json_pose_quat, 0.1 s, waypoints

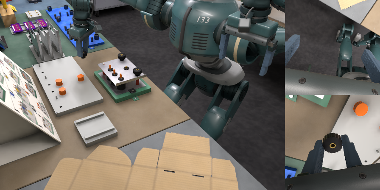R 404 -315 110, 5 -10 -99, 92 39 0, 32. L 308 319 284, 0 0 -100, 0 -100 0, 110. Base. Camera 958 595 657, -57 -57 -60, -71 70 0
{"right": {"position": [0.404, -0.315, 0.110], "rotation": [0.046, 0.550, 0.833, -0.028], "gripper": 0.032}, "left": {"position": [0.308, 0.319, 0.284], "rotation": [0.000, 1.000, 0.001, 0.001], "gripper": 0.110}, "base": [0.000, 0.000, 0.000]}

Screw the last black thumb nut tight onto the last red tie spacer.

{"right": {"position": [0.390, -0.285, 0.113], "rotation": [0.046, 0.463, 0.885, -0.025], "gripper": 0.000}, "left": {"position": [0.309, 0.319, 0.284]}}
